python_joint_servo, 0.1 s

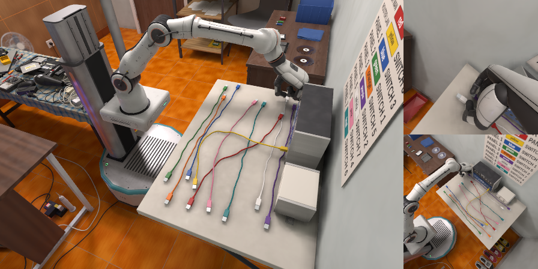R joints -6 38 59 -17 54 -10, 848 101 22, -1 0 -100, 100 5 -1, 8, tips 24 45 154, 25 88 157, 9 62 105, -14 57 94, -31 55 84. Torso joints 309. Base. Camera 835 -800 698, -29 62 -73, 93 37 -5
arm.servo_j([-0.110, 0.659, 1.031, -0.301, 0.948, -0.175])
arm.gripper.move(0.008)
arm.move_thumb(0.024, 0.045, 0.154)
arm.move_index(0.025, 0.088, 0.157)
arm.move_middle(0.009, 0.062, 0.105)
arm.move_ring(-0.014, 0.057, 0.094)
arm.move_little(-0.031, 0.055, 0.084)
torso.move(0.309)
base.move(0.000, 0.000, 0.000)

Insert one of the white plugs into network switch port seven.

arm.servo_j([-0.110, 0.654, 1.040, -0.297, 0.938, -0.169])
arm.move_index(0.025, 0.088, 0.156)
arm.move_middle(0.009, 0.062, 0.106)
arm.move_little(-0.030, 0.055, 0.084)
